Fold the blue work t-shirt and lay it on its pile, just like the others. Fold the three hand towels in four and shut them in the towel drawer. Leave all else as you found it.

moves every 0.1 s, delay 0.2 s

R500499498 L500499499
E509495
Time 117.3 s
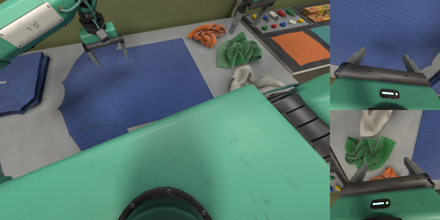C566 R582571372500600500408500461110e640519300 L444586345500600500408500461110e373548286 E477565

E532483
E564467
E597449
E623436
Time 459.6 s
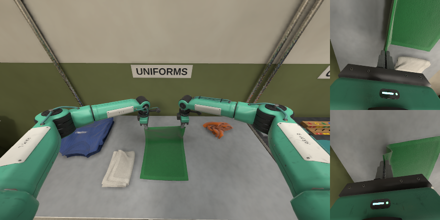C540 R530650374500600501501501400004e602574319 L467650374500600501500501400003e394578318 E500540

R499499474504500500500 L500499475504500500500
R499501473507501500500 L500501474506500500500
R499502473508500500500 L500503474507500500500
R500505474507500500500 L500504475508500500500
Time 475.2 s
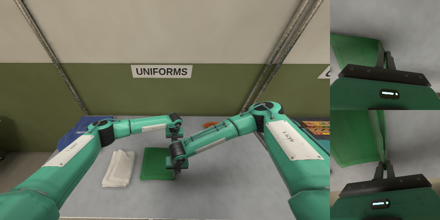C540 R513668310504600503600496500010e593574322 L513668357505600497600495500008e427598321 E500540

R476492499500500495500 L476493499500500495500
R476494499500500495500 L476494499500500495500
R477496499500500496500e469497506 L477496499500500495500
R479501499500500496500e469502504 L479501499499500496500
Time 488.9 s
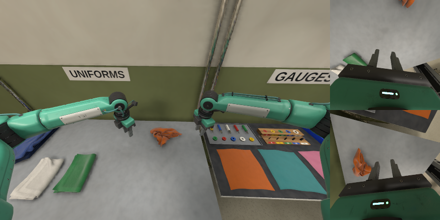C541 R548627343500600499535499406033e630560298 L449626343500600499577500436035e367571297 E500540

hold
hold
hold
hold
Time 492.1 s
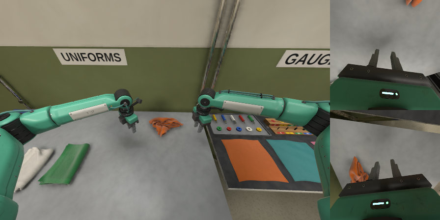C540 R546627354500600500519500402033e625561306 L454626355500600500568500427035e374572307 E500540

R491503531501516500500e478501516 L516504537501514500500
R491505531501516499500 L515504538501513499500
R490505532500516500500 L514506538500511499500
R489507532499515500500 L513507538500509500500
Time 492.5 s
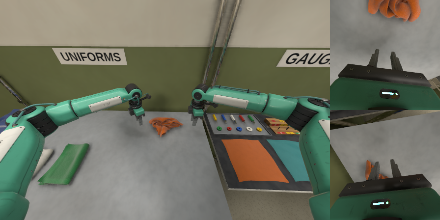C540 R543628369500600500495500400033e616561312 L461628372500600499552499415035e387573315 E500540

R489510532499514500500 L513510538500508500500
R488512532500514500500 L512511539500507500500
R487514532500514500500 L511513538499507500500
R486515532499514500500e459511515 L511515538499507500500
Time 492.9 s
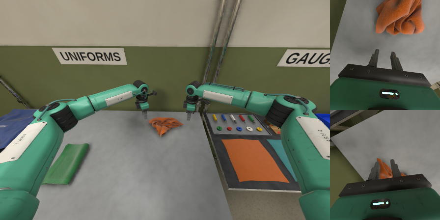C540 R538632383500600498473498404033e604565319 L466632389500600498541498409035e402574322 E500540

R487515530499513500500e459510513 L509516535500506500500
R492510518e472508508 L505510521500504500500
R497503505501502500500e489505503 L501504506
Re497501501
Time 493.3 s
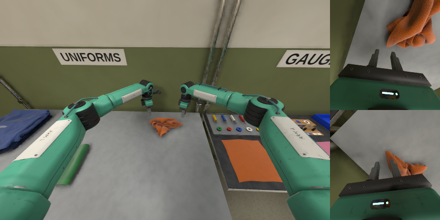C541 R533640395499600496457496410033e589570323 L470639402500600495533496406035e420576326 E500540

hold
hold
hold
hold
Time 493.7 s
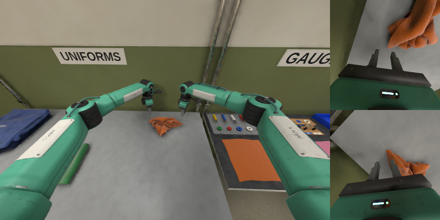C540 R533638395499600497457497410033e590569324 L470638403500600496533496406035e420576326 E500540

R500499499
R501499500 L500499499
hold
hold
hold
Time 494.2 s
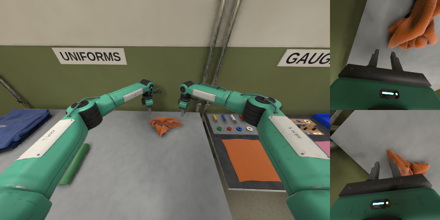C540 R533638396499600497457497410033e590569324 L470638403500600496533496406035e420576326 E500540

R499508499501499500500 L501508496502498500500
R498517499503498499500 L501518494504496501500
R498522498504498498500 L500522493505495501500
R498521498504498498500 L500521495505495501500
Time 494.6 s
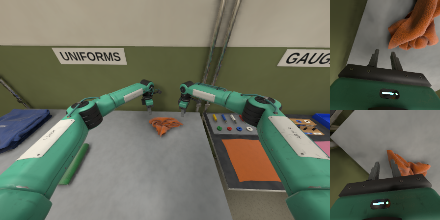C540 R533641396499600498457498410033e589571324 L471641403500600498535498406035e418578326 E500540

R499521498504498499500 L500521496504495501500
R500521498503498499500 L501521497503496501500
R501522499502499499500e492511500 L500521497
R499520499e490510501 L500520498
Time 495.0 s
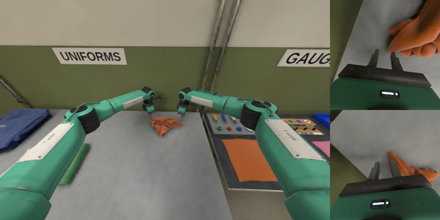C540 R532651396501600503460504408033e589576323 L471651401498600504542505409035e417582324 E500540

R499512498e493506501 L500512499
R500504498e495504501
hold
hold
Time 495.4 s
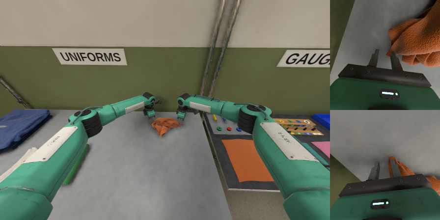C540 R532658396502600505461505408032e588578323 L471658401498600505542505410035e418585324 E500540

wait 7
R500500499
hold
L499501499
R500500500 L499500500
R501500503 L498500502
R501500506 L497500504
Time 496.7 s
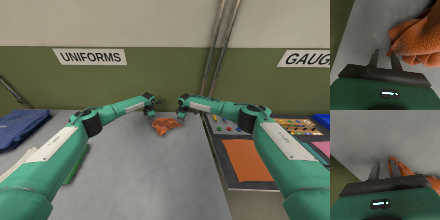C540 R532659396502600505461505408032e588578323 L471659401498600505542505410035e418586324 E500540

R502499507 L496500505
R502499506 L496500506
R502500506 L497500506
R501500507 L497499506
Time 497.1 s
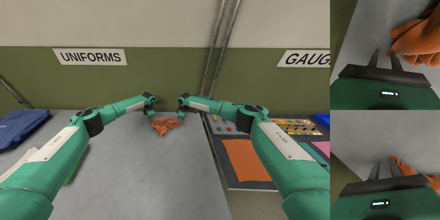C540 R533659399502600504461505408033e585579324 L470659403498600504542505410035e420586324 E500540

R501500507 L496499505
R501500506 L496500505
R502500505 L496499505
R502500506 L496499506
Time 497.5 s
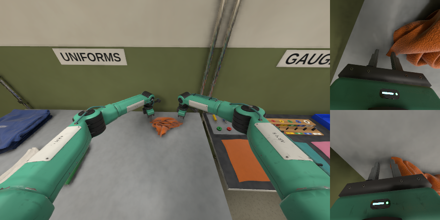C540 R533659402502600504461505408033e582580324 L469659406498600504542505409035e422585325 E500540

R501500506 L496500506
R501500505 L497500504
hold
hold
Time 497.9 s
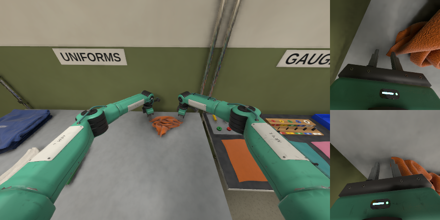C540 R534659405502600504461505408033e579581325 L468659408498600504542505410035e424585325 E500540

R500499499
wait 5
R500498499 L499499499500501500497
R499493497498503501500 L500495498499506499500
R498489495496506502500 L501492497496512499500
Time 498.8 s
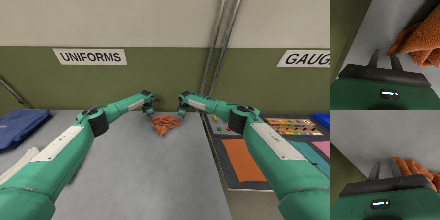C540 R534659405502600505461505408033e579580325 L468659408498600504542505409035e425585325 E500540

R496490492495508502500 L504493495494515498500
R495495489495509503500 L506495493493515498500
R495498488495509503500 L506497493493515498500
R497500490495508503500 L505499495494514499500
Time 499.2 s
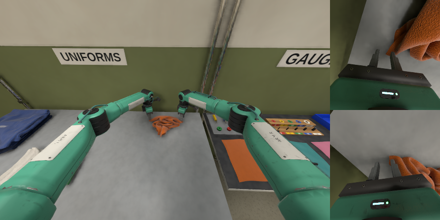C540 R533656403499600499452498412033e580580325 L469657407501600498526498403032e428584326 E500540

R498505494497505502500 L503503496496509499500
R499510497 L501507497
R499507498 L499506498
hold
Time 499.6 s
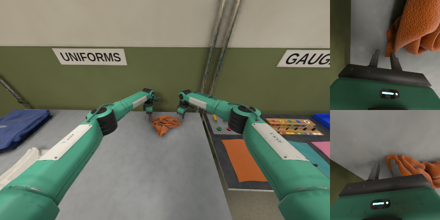C540 R532658400495600493444492417033e579582324 L470658406501600490509490401032e435585326 E500540

hold
hold
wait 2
L499498497
L499498496
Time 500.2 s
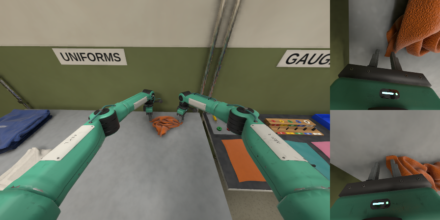C540 R532659400495600493445492417033e579582324 L470659406501600490509490401032e436585326 E500540

hold
hold
hold
R501492499499501500500 L500492498500501501500
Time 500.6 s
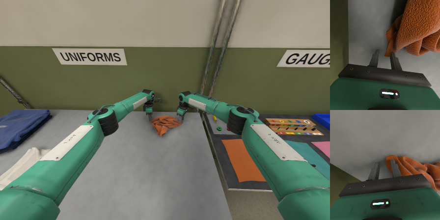C540 R532659400495600493445492417033e579582324 L470659406501600490509490401032e435585326 E500540

R501485500499502500500 L500487498501502501500
R500485500500503500500 L500487498501503500500
R499490498500503500500 L499491497500504500500
R496494493500504500500 L502495493499504500500
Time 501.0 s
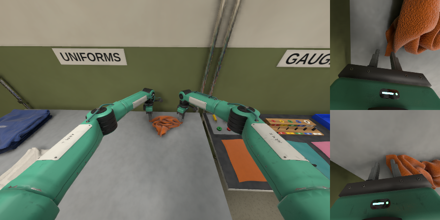C540 R532655400495600493442491419033e580580325 L470655406500600491507491401032e433583326 E500540

R493498489500505500500 L503498489499504500500
R495502492 L502501491499503500500
R497505496500501500500 L500503495500502500500
R499510498e492503501 L500508498500501500500
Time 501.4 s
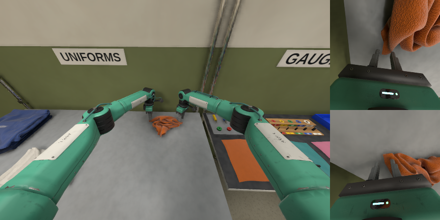C540 R530654398495600493438491422033e582580324 L471655403500599490501490401032e431583326 E500540

R500513498 L499511499
R500508499 L500508498
R500503499
hold
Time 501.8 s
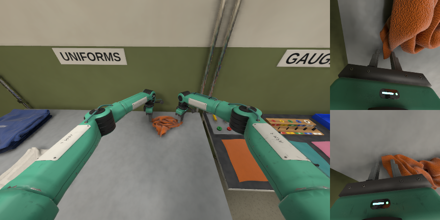C540 R529658398494600493438491422033e581581324 L471658403499599490500490401032e432585326 E500540

hold
hold
L500500498
L500501498
L499502498
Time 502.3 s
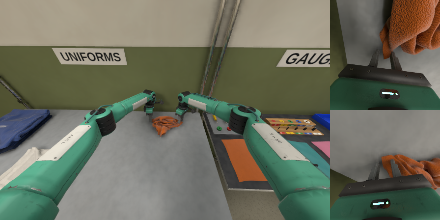C540 R529658398494600492438491422033e580581324 L471658403499599490500490401032e432585326 E500540

R501502499 L499502498
L499502498
L500502498
R500501499
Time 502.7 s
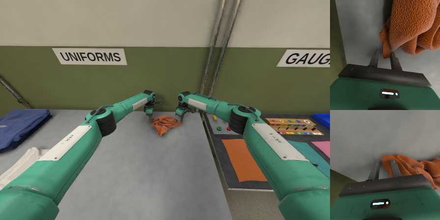C540 R530658398494600492438491422033e580581325 L471659404500599490500490401032e433586326 E500540

R500501499500500500497 L499502497500500500497
R500502498
R499502497501500499493 L499501496500500500496
R499501497 L499501496
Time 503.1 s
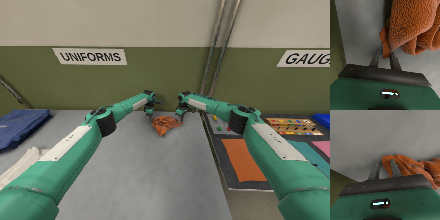C540 R529658398494600492438490422030e580581325 L471659403500599489500489401029e433586326 E500540

R499501497500500500496 L499502496500500500495
L500502495
R499501497500500500496 L500502496500500501496
R498501496 L499502496
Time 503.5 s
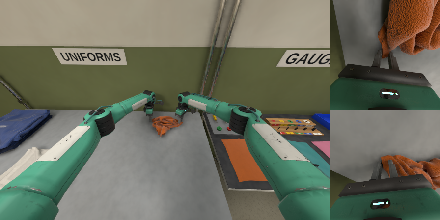C540 R529658397494600492438490422021e581581324 L471659402500599489500489401021e431586326 E500540

R499501497500500499496 L499502496500500500495
R498501497 L499502495
R498501497500500500496 L499502495501500500496
R498500496 L499502495
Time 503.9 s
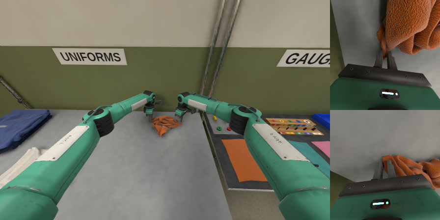C540 R528659396495600492438491422014e581581324 L471659402500599489500489401013e429586326 E500540

R499500496500500500495 L499502496500500500495
R499501497500500500495 L499502496499500500495
L499502497
hold
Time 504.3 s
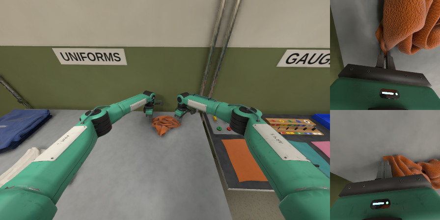C540 R528659395495600492438491422000e581582324 L471659401500599490500490401006e428586326 E500540

R499501499
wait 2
L499502498
hold
R499502499
hold
R499501499
L499502498500500500490
hold
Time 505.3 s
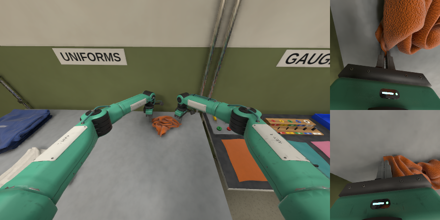C540 R528659396495600492438491422000e581582324 L471659401500599489500489401006e428586326 E500540

hold
hold
L499502498
R499502499
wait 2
R499501499
hold
R499502499
hold
L499502499
hold
R499501499
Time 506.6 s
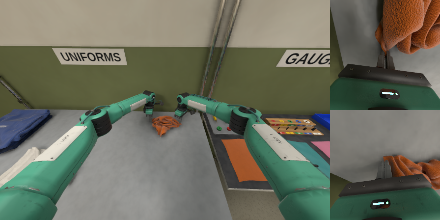C540 R528659396495600492438491422000e581582325 L471658401500599489500489401005e428586326 E500540

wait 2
R499502499 L499501498
hold
L499502499
L499503499
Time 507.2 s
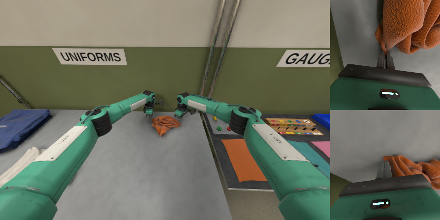C540 R528659396495600492438491422000e581582324 L471658401500599489500489401004e428586326 E500540

R499501499
hold
hold
R500502499
L499502499
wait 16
R500495500 L498496499
R500488500 L498491500
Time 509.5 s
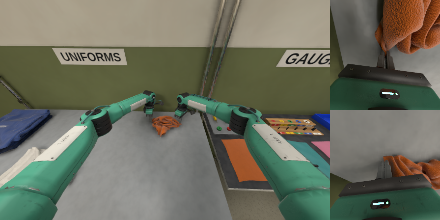C540 R528659396495600492438491422000e581582324 L472658401500599489500489401004e428586326 E500540

R500483501 L497487500
R500481500501499500500 L498485499
R500482499502495499500 L498483498502500500500
R501483499503490499500 L499483497504499500500
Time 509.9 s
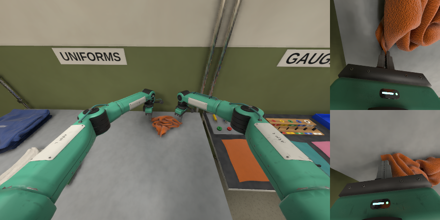C540 R528654396495600493438491422000e583579324 L471654401500599489500489401003e426583325 E500540

R502483500504487498500 L498484498505499500500
R502483500504486498500 L499484497505499500500
R501484499504485498500 L499483497505499500500
R502484499504486498500e501489502 L499484497505499500500
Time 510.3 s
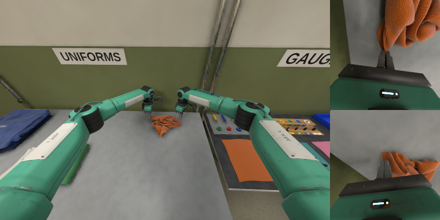C540 R529647396498600497453497412000e585575324 L470647400499600496502496400003e418580325 E500540

R502489499502492499500 L499489497
hold
hold
hold
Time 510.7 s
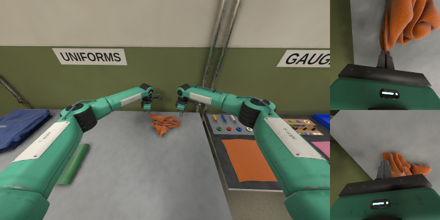C540 R529643396500600500464500407000e587572324 L470643400499600500502500400003e414578325 E500540

hold
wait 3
R500499498
hold
hold
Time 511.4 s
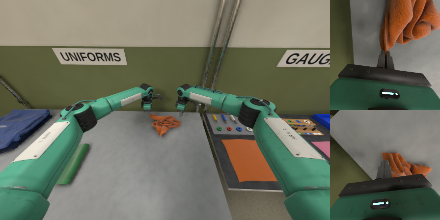C540 R529643396500600500464500407000e587572324 L470643399499600500502500400003e414578325 E500540

hold
R502505505501501499513 L503500501
R503512511502502499527 L506500502
R503517511503503499500 L508501503
R503517508503503499508 L508501503
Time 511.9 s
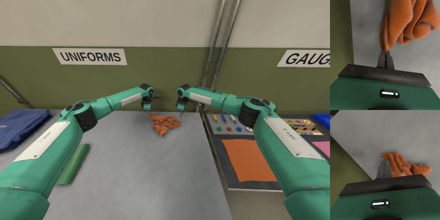C540 R530645398501600501463501407016e585573325 L471643400500600500502500400003e416578325 E500540

R502517504502502499500 L508502502
R501517502502501499500 L508502502
R500518500 L509503503
R500518499 L509503503
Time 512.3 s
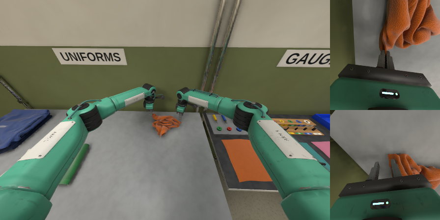C540 R531652401502600504460505408034e582578324 L474644402499600500502500400003e421579326 E500540

R500511498 L506502501
hold
hold
hold
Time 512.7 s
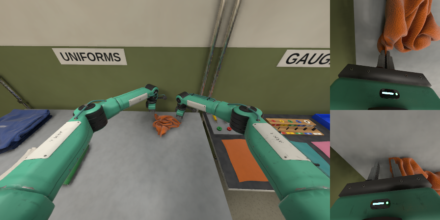C540 R530659401502600505460505408034e581581324 L477646403499600500502500400003e424579326 E500540

hold
hold
R500499499 L500499499
L500499500
R501499499
